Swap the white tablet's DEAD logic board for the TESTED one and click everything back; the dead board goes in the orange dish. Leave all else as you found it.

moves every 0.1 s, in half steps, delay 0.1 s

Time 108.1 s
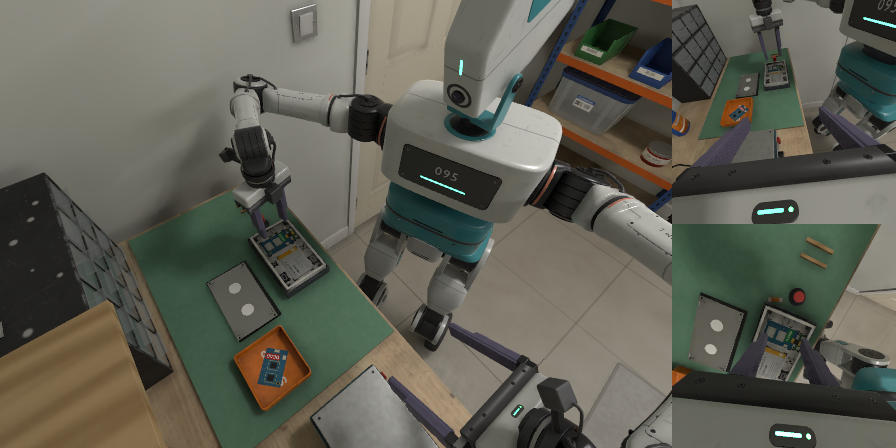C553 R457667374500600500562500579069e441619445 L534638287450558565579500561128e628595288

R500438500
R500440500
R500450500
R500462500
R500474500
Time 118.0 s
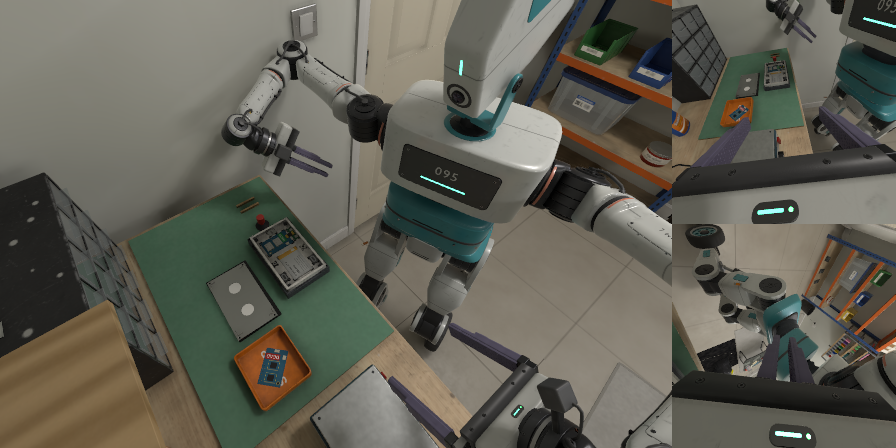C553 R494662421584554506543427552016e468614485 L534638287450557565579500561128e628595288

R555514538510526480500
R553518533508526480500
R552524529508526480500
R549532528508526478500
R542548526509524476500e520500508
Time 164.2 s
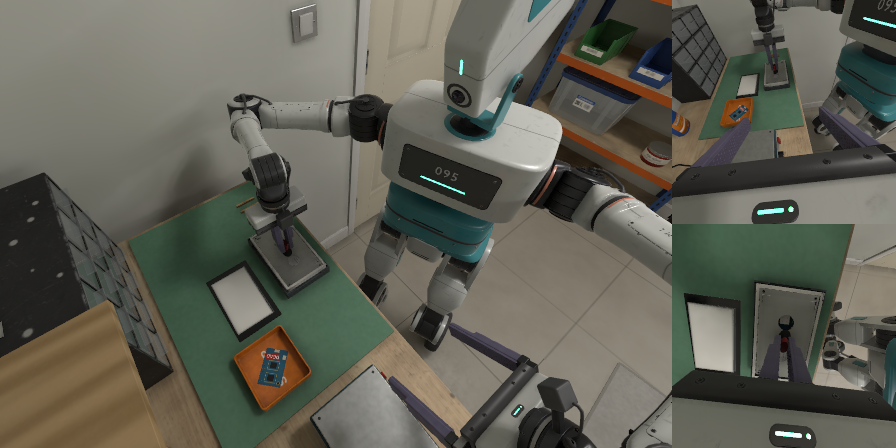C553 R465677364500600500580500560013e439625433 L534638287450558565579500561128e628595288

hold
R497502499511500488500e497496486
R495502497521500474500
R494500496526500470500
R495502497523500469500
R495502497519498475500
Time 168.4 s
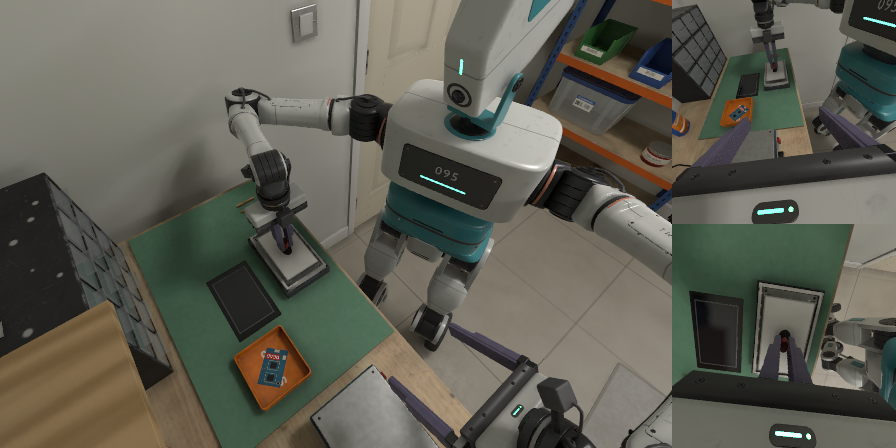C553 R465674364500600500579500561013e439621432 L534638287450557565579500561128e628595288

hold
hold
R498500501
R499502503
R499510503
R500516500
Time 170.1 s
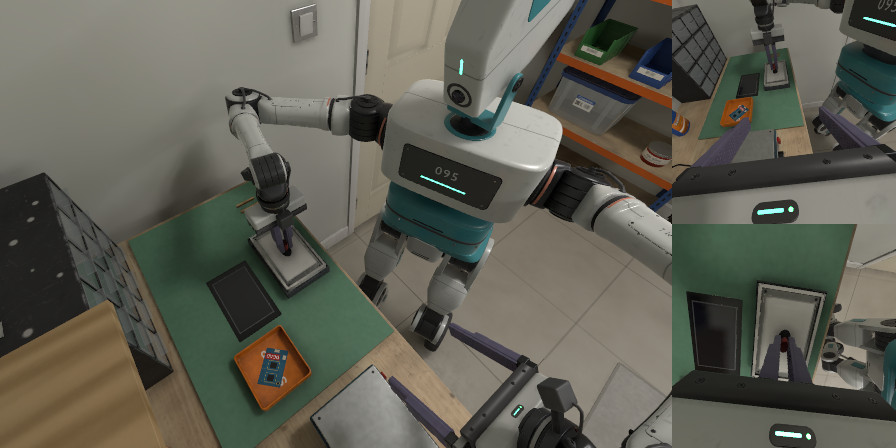C553 R465676364500600500579500561013e439621433 L534638287450558565579500561128e628595288

hold
R502500499
R503500501
hold
R501500502
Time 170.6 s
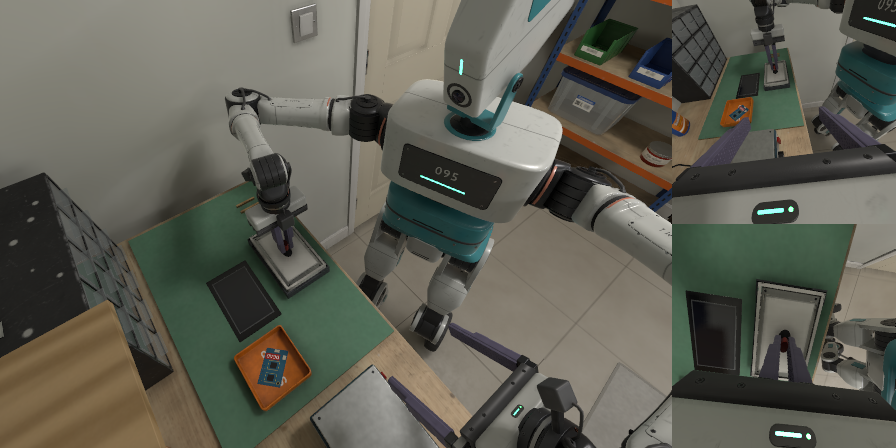C553 R465676364500600500579500561013e439621433 L534638287450558565579500561128e628595288

R499500503
hold
R498500501
hold
R499500498
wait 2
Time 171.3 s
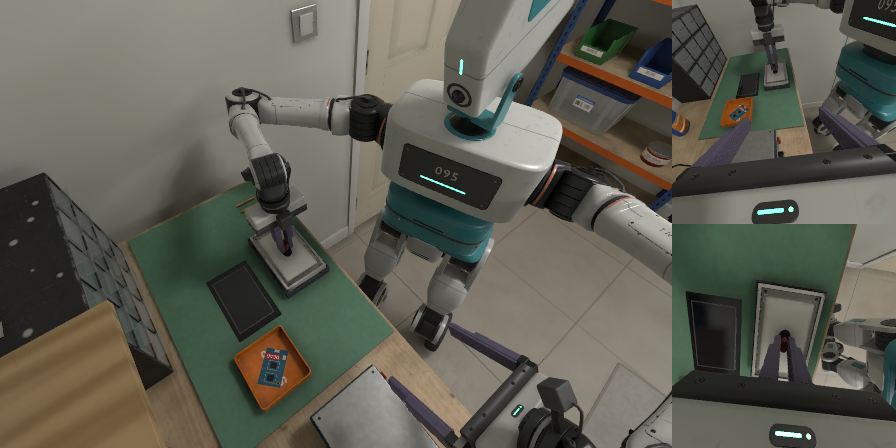C553 R465677364500600500579500561013e439621433 L534638287450558565579500561128e628595288

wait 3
R499500498508500487500
R497500497519500475500
R494502496523500469500
R494502496523500469500
R495502497519500475500
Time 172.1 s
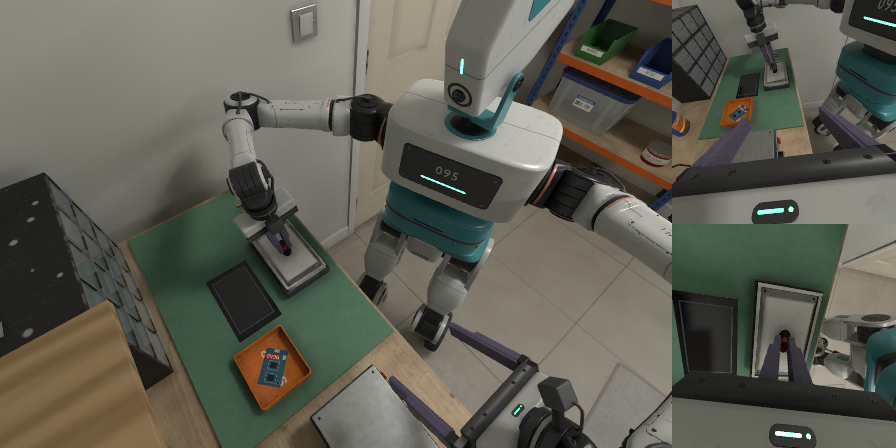C553 R464675363512599509578485560013e438622428 L534638287450558565579500561128e628595288

R497500497513500483500
R493484492504500494500
R485474482496500506500
R466478463492500513500e502480480 Le500502500
R451486441488500515500
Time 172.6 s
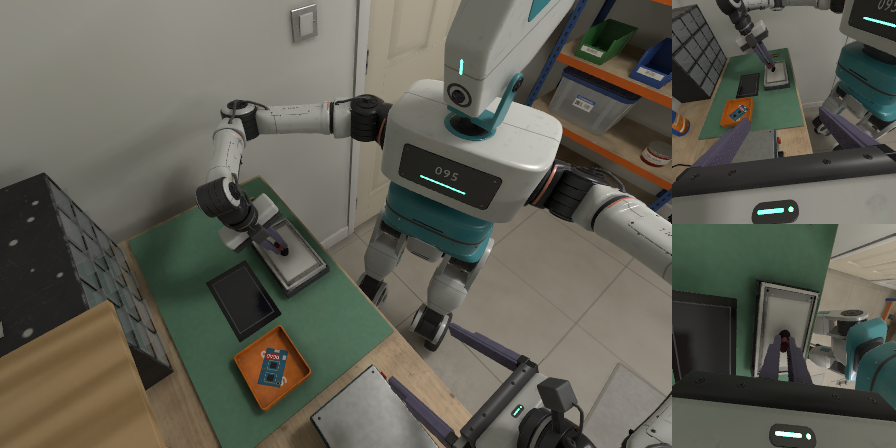C553 R462672361526595520575468558013e438622421 L534638287450558565579500561128e628595288

R439496425488500515500
R433502421489500516500
R437512426487500517500
R446520434487500517500
R459532453487500517500
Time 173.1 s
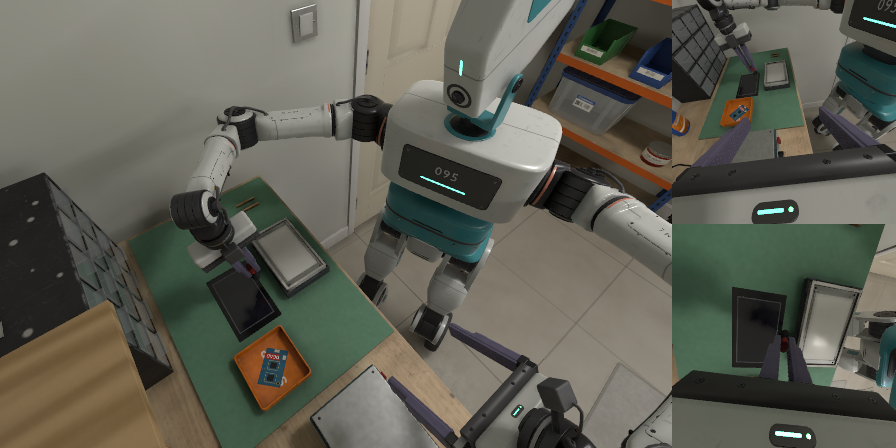C553 R446672342513599510578484560013e440619409 L534638287450558565579500561128e628595288

R472538467487500517500
R484534484489500512500
R494526496494500508500
R499514498
hold
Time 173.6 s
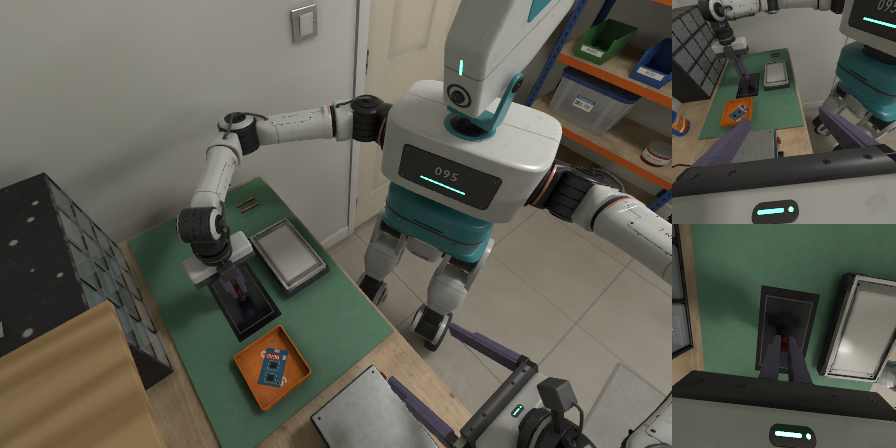C553 R439680334500600500579500561013e440622409 L534638287450558565579500561128e628595288

hold
hold
R498516501
R498530501
R498522501
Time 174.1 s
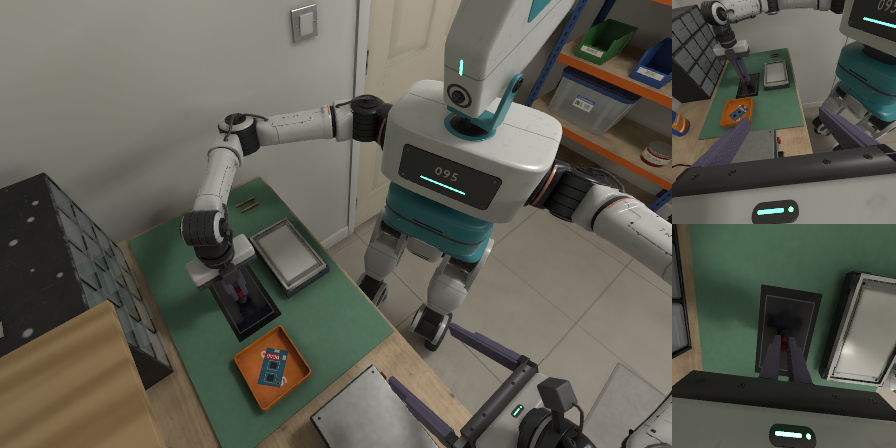C553 R439683334500600500579500561013e440622409 L534638287450558565579500561128e628595288

R500504500
R501486502
R506466506
R523446524
R541442545
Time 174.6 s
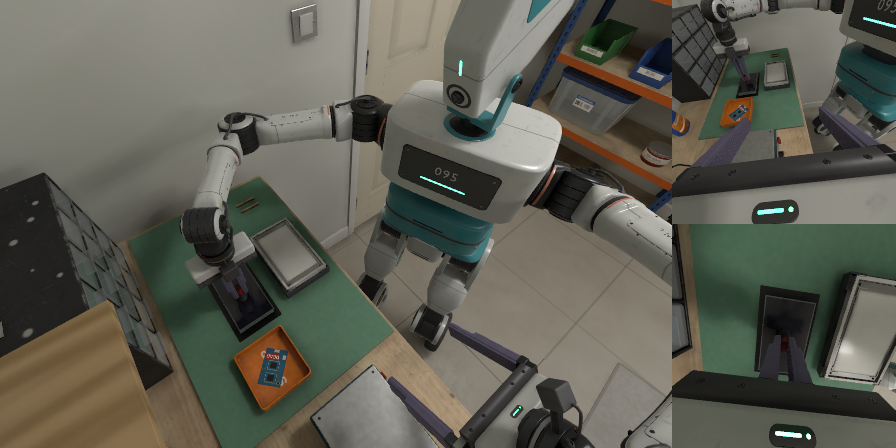C553 R440679335500600500579500561013e440622409 L534638287450557565579500561128e628595288

R556456566e494482557
R566478577e495486567
R568492578501500497500e498500562
R565498575e501500554
R555504564
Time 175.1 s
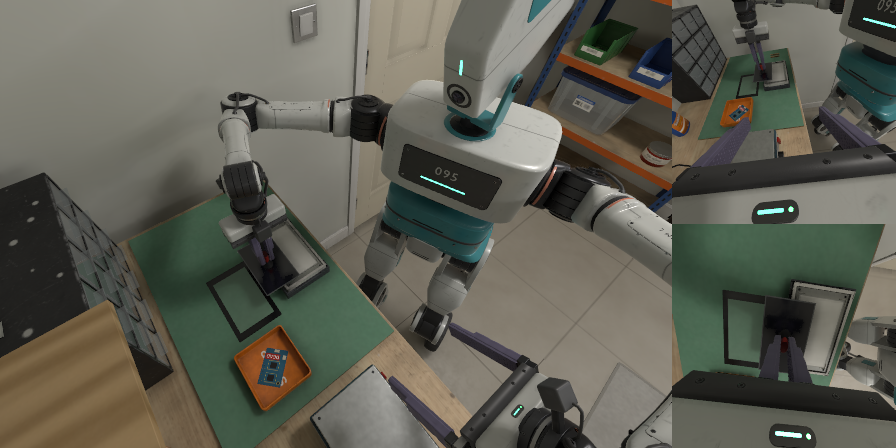C553 R457671354499600499579501561013e438619424 L534638287450557565579500561128e628595288

R544506549
R527510531
R514514516
R506512506
hold
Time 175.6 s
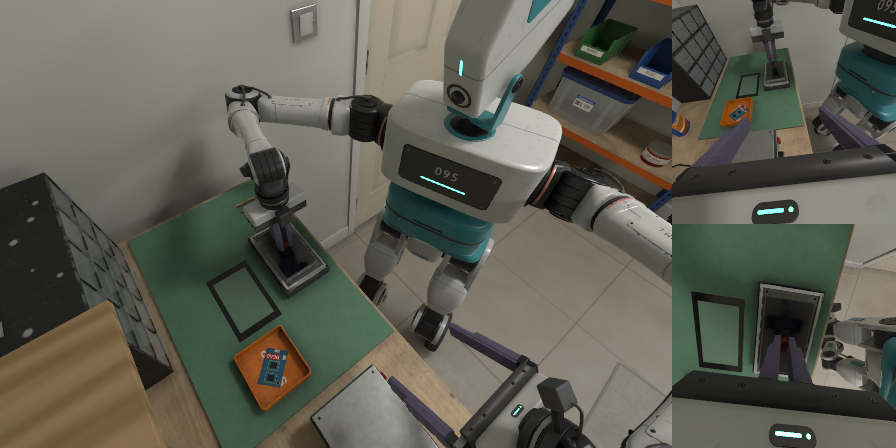C553 R465674364500600500579500561013e439619433 L534638287450557565579500561128e628595288

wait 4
R500502500
R500508500
R500514500
R500510500
hold
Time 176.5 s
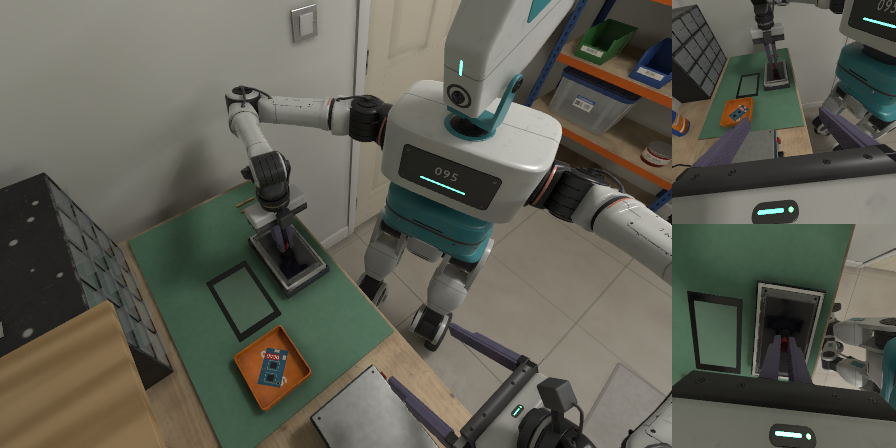C553 R465676364500600500579500561013e439620433 L534638287450558565579500561128e628595288

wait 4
R498502501
hold
R497502499
hold
R499500498
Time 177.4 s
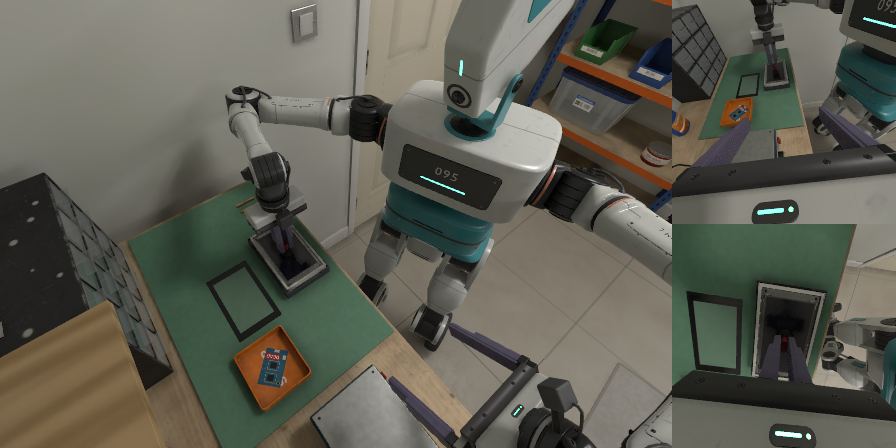C553 R465676364500600500579500561013e439620433 L534638287450558565579500561128e628595288

R501500497
R504500499
hold
R501500502
hold
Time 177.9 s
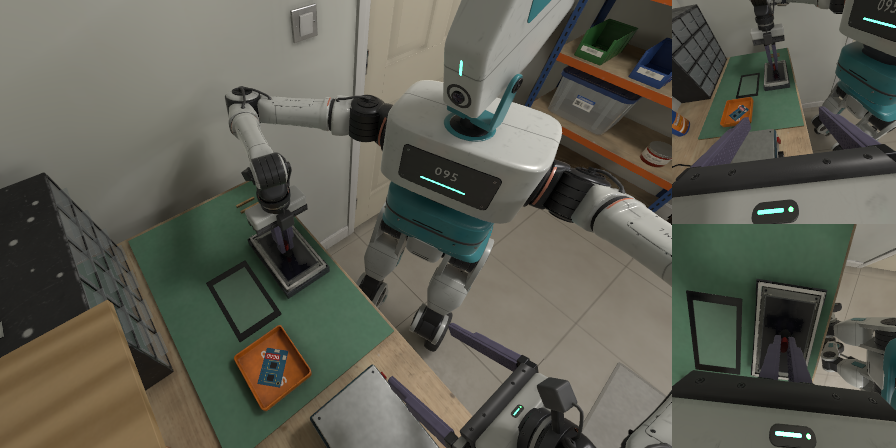C553 R465676364500600500579500561013e439620433 L534638287450558565579500561128e628595288

R499500503
hold
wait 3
R499500498
hold
R500500500
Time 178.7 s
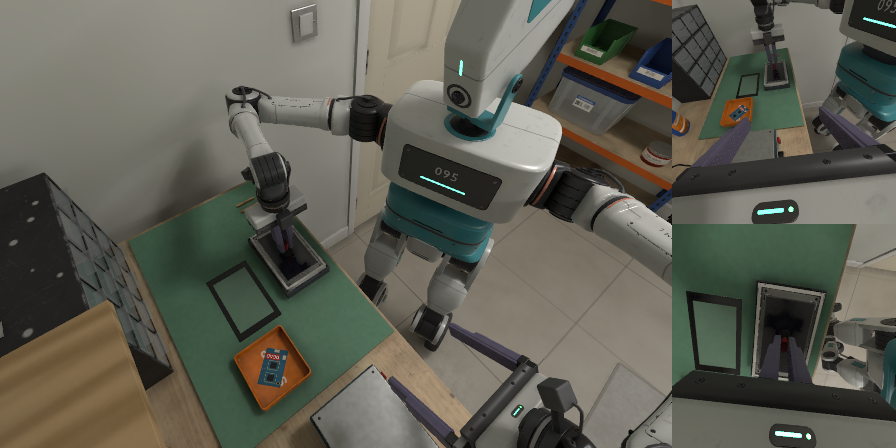C553 R465676364500600500579500561013e439620433 L534638287450558565579500561128e628595288

hold
hold
R497500499510498486500
R497500497521498474500
R496500495523500469500
R494502496523500469500
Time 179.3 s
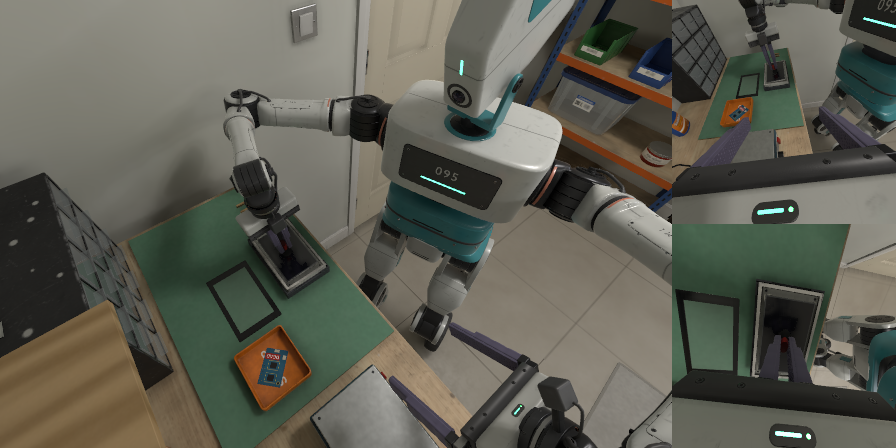C553 R464675363509599507578488561013e439620430 L534638287450558565579500561128e628595288

R497502497519500475500
R497498497513500483500
R493482492504500494500
R486470484496500506500
R468472462492500513500
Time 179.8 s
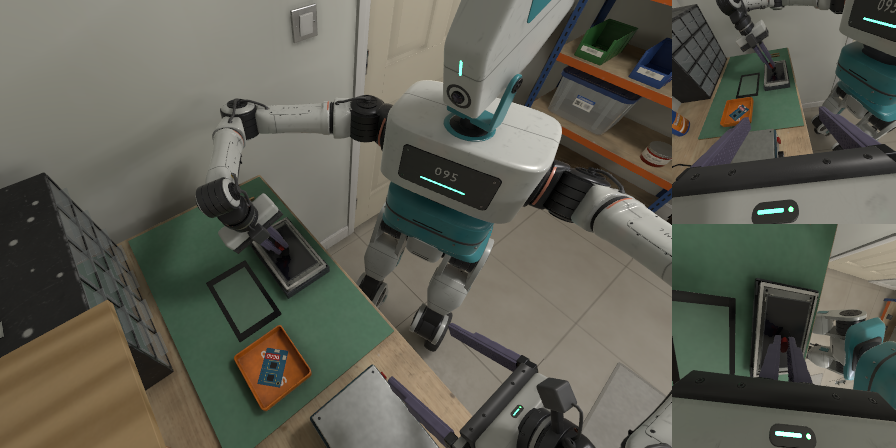C553 R463672361527594520574466558013e438621422 L534638287450558565579500561128e628595288

R449480441490500514500
R437492426488500515500
R433502419487500517500e507484451
R437516424487500517500e507492458
R444528434487500517500
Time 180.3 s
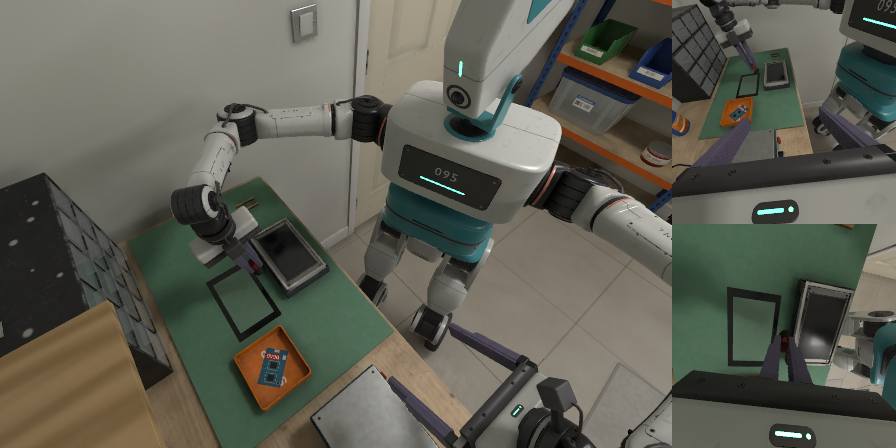C553 R448670344514598511578482560013e439618411 L534638287450558565579500561128e628595288

R461542454487500517500
R476546472489500516500
R487540487491500511500
R494528496492500507500
R499514498
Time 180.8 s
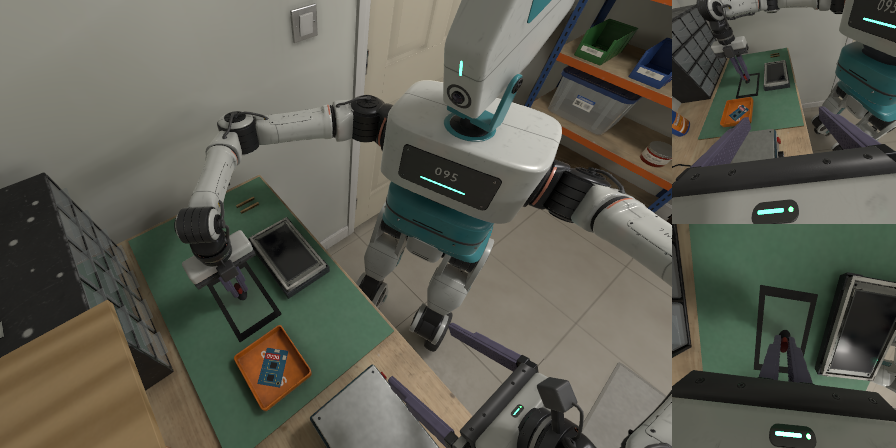C553 R440680334501600501579498561013e440621408 L534638287450558565579500561128e628595288

R500504500
R500500500
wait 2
R500516500
R497528499
R497520499
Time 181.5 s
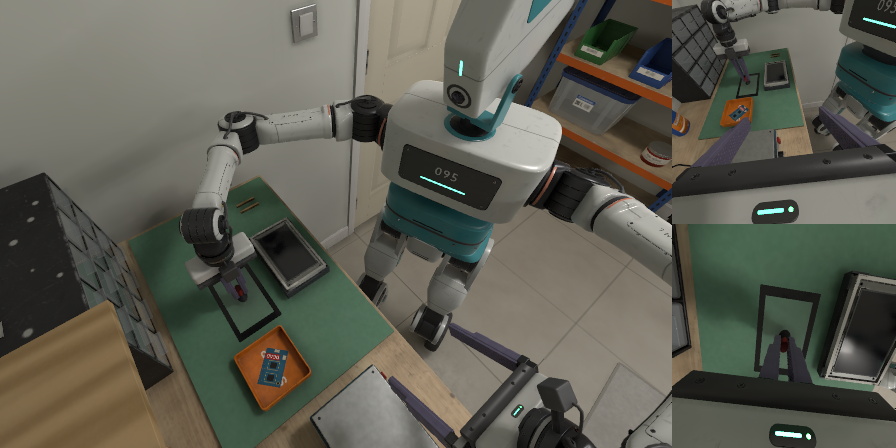C553 R440682334500600500579500561013e440622409 L534638287450558565579500561128e628595288

R500504500
R500486500
R503468503
R511448513
R523438526
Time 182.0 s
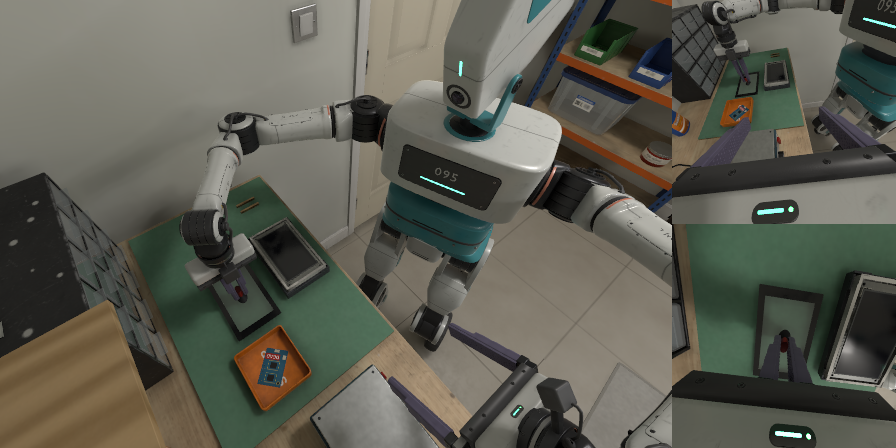C553 R440681334501600500579500561013e440622410 L534638287450558565579500561128e628595288

R540446544
R552462561
R560480571502500499500
R562492572
R558500567e501492552
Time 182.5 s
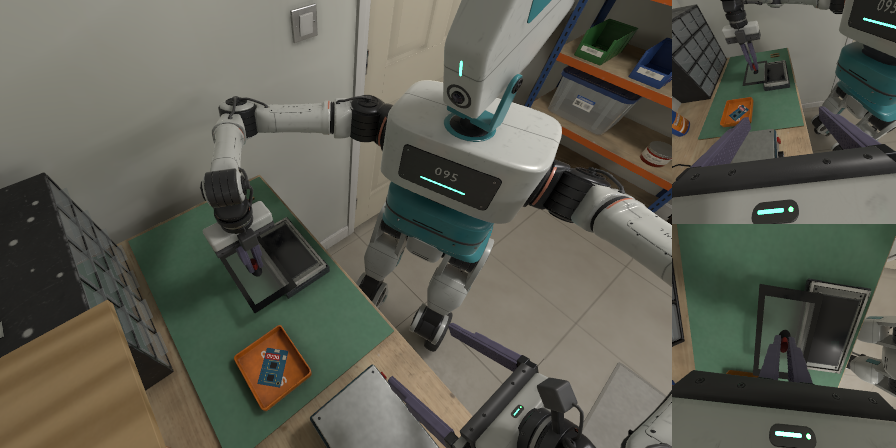C553 R451669348500600499579501561013e438618420 L534638287450557565579500561128e628595288

R553504558e502492544
R544508549e503502533
R534514537
R520518523
R508518510
